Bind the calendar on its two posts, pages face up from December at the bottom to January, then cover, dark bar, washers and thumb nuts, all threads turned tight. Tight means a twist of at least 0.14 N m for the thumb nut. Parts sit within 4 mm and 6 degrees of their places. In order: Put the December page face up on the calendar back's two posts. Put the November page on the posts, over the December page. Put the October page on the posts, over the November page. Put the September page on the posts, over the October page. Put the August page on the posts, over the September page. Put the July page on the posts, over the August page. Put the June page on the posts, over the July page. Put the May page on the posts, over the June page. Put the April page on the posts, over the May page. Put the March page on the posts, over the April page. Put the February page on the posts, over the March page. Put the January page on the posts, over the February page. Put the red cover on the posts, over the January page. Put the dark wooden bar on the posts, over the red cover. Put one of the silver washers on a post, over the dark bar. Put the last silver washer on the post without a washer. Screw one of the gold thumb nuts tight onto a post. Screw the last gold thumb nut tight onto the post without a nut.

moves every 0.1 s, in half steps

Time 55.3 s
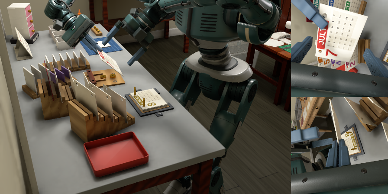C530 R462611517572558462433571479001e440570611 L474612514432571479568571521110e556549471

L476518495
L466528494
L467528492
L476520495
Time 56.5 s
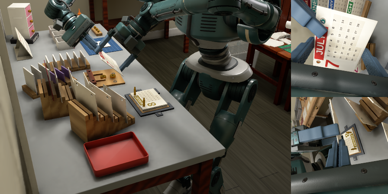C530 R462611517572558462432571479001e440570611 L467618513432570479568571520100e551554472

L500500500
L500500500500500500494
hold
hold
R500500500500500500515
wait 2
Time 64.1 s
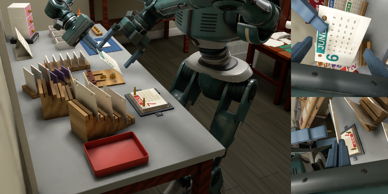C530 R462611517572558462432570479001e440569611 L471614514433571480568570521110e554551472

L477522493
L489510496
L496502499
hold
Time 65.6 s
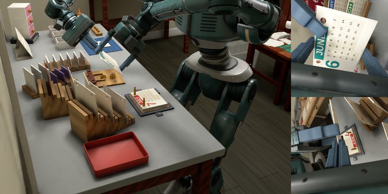C530 R462611517572558462432570479002e440569611 L467618513432570479567571521099e552553472

hold
hold
hold
R492492506
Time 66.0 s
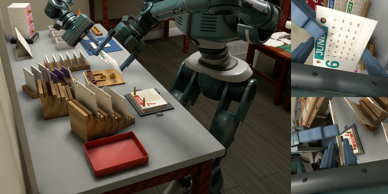C530 R462611517572558462432571479016e440569611 L467618513432570479567571521099e552553472

R477480514
R470460516496498505500
R473442513489494515500
R479444494484490524500 L510506503501500496500
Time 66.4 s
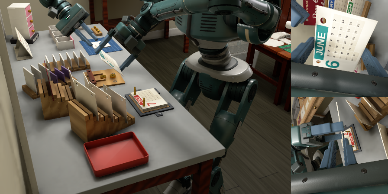C530 R456602520569561461428564474016e441567613 L467618513432571479567571521099e552553472

R482466469481488528500 L526516510504500489500
R483496447480486530500 L546528520509498478500e501494503
R481518431482484532500 L565540528511496470500e499496502
R480530423481484534500 L579548535513494464500e497502501
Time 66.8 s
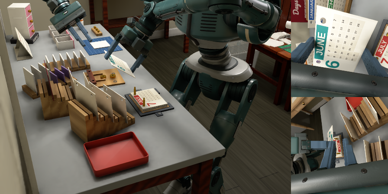C530 R452602508559570459420543458016e441564605 L478625517445582483578557526099e552552472

R479534418483484535500 L587550537514494462500e496510499
R479534420484484533500 L586550539516494461500e494514498
R479532420484482533500 L587550537514496460500
R481536427486482533500 L583550536514496460500
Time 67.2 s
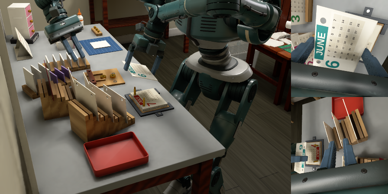C530 R448609491546577457419518444016e442565590 L496635525470595491589531534099e551555472

R482544438487482534500 L577552534514494462500
R486542458489484528500 L561560527511494464500
R493530481495490517500e505500485 L537568516511494466500
R497516497498496508500 L515558505508496473500
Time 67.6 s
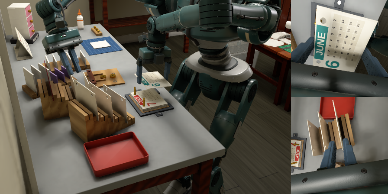C530 R446616484537582456423501436016e443567582 L506648530496600499592505539099e547564472

L506534502505498485500
hold
L500502500
hold
hold
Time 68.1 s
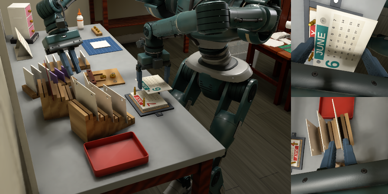C530 R446616484537582456423500436016e443566582 L507651530500600500592500540099e545568472

hold
R509516490 L490504486
R517532480 L481508473
R522542477 L477510468
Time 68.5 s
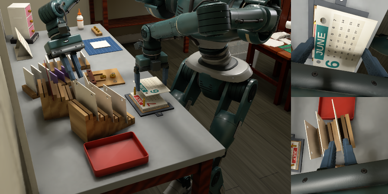C530 R448621482537582456423500436016e443568580 L504652527500600500592500540099e546568471

R519538481 L480510471
R514528488 L488510484
R509514492499500502484 L495512494
L500518500
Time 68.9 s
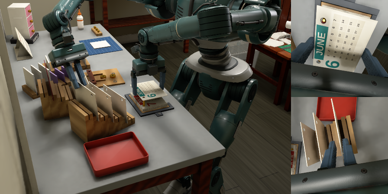C530 R451625479536582456423500436010e444570577 L502654523500600500592501540099e546570470

R502502501500500500500 L500522500
L500518500
L500510500
hold
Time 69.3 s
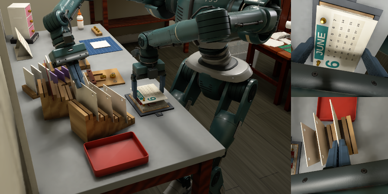C530 R451625479537582456423500436002e444570577 L502658523500600500592501540099e546572470

L500502500
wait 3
L500512500
L500520500
L500518500
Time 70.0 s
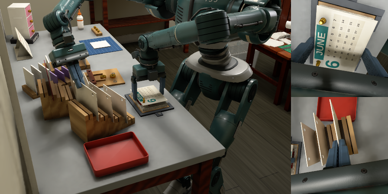C530 R451625479537582456423500436001e444570577 L502660523500600500592501540099e545574471

L500506500500500500511
hold
hold
L500500500
R498500499 L500498500
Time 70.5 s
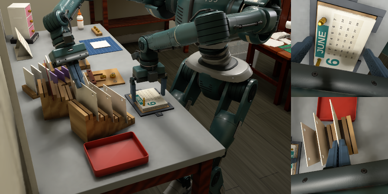C530 R451625479537582456423500436001e444570577 L502661524499600500592501540110e545574471

R498490499 L500482500
R500476500 L498460499
R501448498 L498432499498500506500
R501424498 L496410499496502513500e525436495
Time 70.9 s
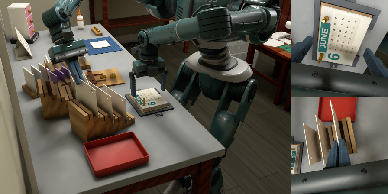C530 R451621479537582456423500436001e444568578 L502653524498600499592502540110e547570470

R501408503501502498500 L492400498492504525500
R505408512502504494500e509458513 L489398496487504534500
R508434528504508487500e501468525 L481398494487504536500
R514464544506512479500 L471398491486506538500
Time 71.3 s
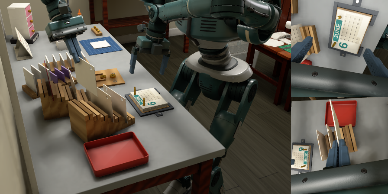C530 R452603482539581456421504438001e445560580 L500632523477597492590525536110e554554470

R516492557511516472500 L460402486486506538500
R518506564512518468500 L453404483486506538500
R521510567514518467500 L445402481486506538500
R521512567514516467500 L443410482486506538500
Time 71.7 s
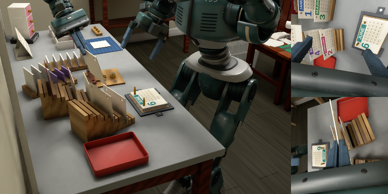C530 R455603493549576457418523448001e442562593 L492613520454588485582548530110e561544470

R521512567516516467500 L451442483485504535500e514476509
R521512569519516466500 L459478485486504533500e501490509
R521510569519516466500 L459518490492502520500e482512503
R519512567519514466500 L457540489497502510500e470526501
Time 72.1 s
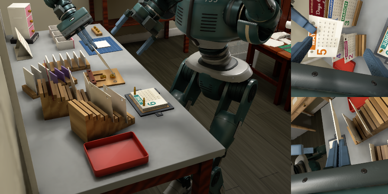C530 R459605509562567459422551464001e440566605 L481605517433571479568570521110e561543472

R515524553520512469500 L462544488
R510532535520510470500 L471534491
R507528517514508481500 L483520493
R503516505507504490500 L490508497
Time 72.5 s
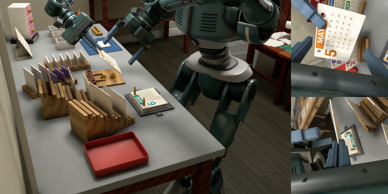C530 R462611517572559462432570478001e440570611 L475612514432571479568571520110e557547472

hold
R501502498 L500500500
hold
hold
